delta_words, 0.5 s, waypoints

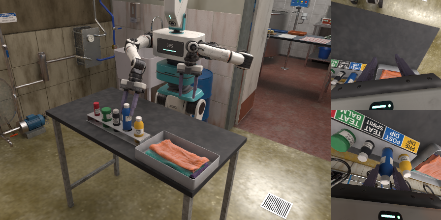R -182 642 1234, -20 86 -46, 92 0 -40, 46. L 136 574 1330, -4 99 -14, 95 0 -32, 64. Base. Camera 791, 1 45 89, 100 -3 0

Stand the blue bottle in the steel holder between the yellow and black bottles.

R right 1 down 41 tipaway 0 close 8 L right 0 B500500500
